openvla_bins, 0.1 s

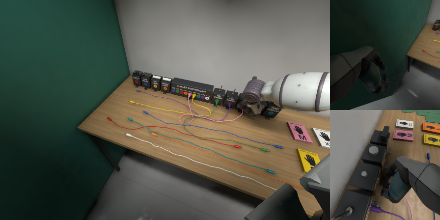R 500 -1 848, -16 21 96, 84 54 2, 0, tips 25 45 133, 27 71 136, 9 55 79. L -566 64 235, 21 70 68, 61 45 -65, 6, tips 24 -39 133, 26 -78 135, 9 -54 93. Base. Head -27 47. Camera 655, 0 -68 -73

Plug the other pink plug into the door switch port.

128 128 128 128 128 128 0 128 129 127 128 127 128 128 128 128 128 128 128 128 128 128 14 128 128 128 128 128 128 128 128 128 128 128 128 128 128
